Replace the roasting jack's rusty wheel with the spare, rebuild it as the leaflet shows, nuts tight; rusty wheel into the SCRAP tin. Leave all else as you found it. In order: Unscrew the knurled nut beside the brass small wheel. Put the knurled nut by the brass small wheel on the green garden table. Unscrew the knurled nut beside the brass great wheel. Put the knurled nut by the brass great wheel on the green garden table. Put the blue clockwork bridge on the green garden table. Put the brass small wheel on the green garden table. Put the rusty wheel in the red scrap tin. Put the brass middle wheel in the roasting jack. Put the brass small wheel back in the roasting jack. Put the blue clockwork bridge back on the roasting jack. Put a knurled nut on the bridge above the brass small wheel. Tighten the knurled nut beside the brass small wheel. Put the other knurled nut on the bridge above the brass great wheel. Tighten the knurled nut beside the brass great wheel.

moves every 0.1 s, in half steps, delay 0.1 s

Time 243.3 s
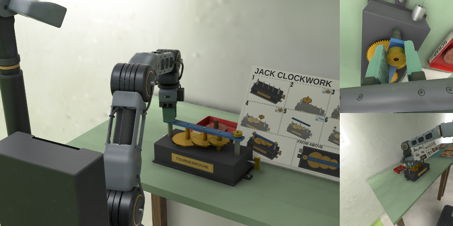C524 R496689666500600499521501598026e474626586

R500502500500602500500
R500502500500602500500
R500502500500602502500
R500502500501602502500
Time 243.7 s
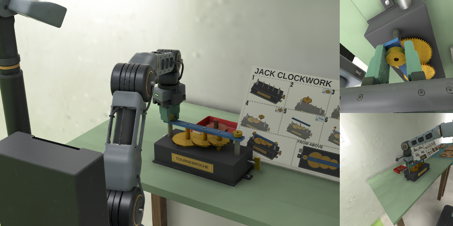C524 R496689666500600500583500555026e474626586

R500502500501602502500
R500502500501602502500
R500502500500602502500
R500502500501602502500
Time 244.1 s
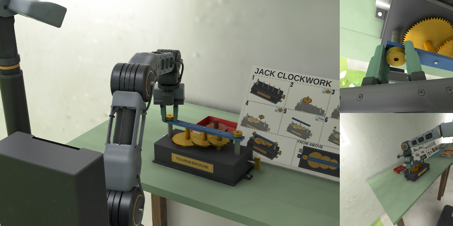C524 R496689666500600500598500481026e474626586

R500502500501598502500
R500502500501580502500
R500502500501562502500
R500502500501554502500
